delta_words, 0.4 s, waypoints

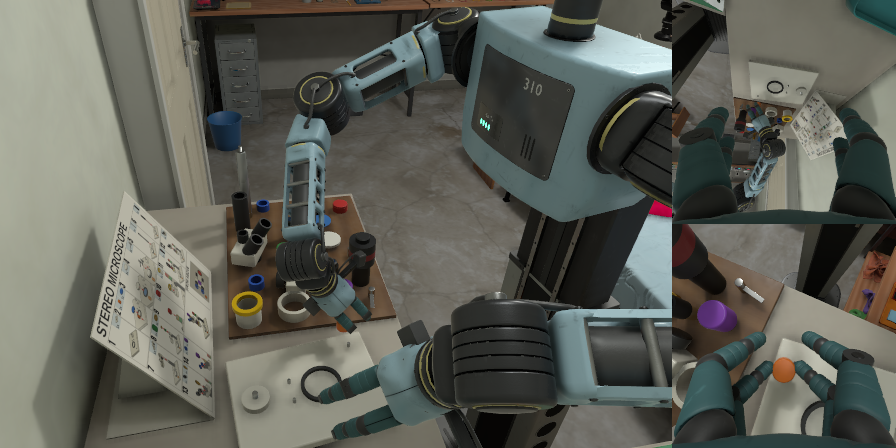R 37 722 695, 39 87 30, 58 1 -81, 36, tips 19 -26 131, 19 26 131, -19 19 131, -19 -19 131. L 63 464 336, -25 84 49, -89 0 -46, 112, tips 19 66 131, 19 -66 131, -19 -66 131, -19 66 131. Base. Camera 811, 1 59 81, 100 -1 0

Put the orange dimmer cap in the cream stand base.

R right 8 down 18 near 16 tipnear 1 ccw 3 tipright 1 open 1t500500500i500500500m500483494r500517494 L away 1 B500500500
